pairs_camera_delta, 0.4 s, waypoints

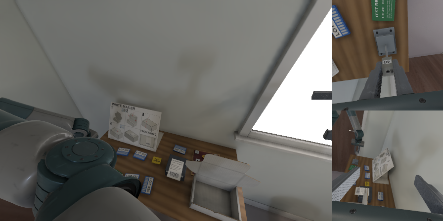R 386 5 285, -79 -7 61, 49 -68 55, 128. L -445 258 683, -26 70 66, -31 59 -75, 24. Base. Camera 781, 0 -78 -62

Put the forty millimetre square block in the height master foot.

R: position x=+0 y=+0 z=-1 rotation rx=+0.1 ry=+0.0 rz=+0.0 | L: position x=+0 y=+35 z=+28 rotation rx=+0.1 ry=+0.1 rz=+0.1 grip=-24 | base forward=+0 left=+0 turn_left=+0.0
